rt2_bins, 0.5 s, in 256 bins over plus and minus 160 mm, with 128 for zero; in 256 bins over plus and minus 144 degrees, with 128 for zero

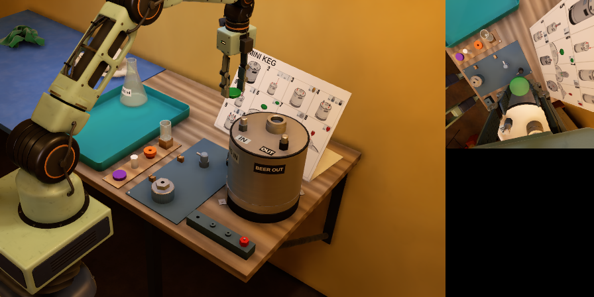R 644 -31 1069, 0 0 -100, 98 -20 0, 48. Base. Camera -428 -765 1813, 65 46 -60, 60 -79 5

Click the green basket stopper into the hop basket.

0 116 57 155 128 128 150 192 128 128 128
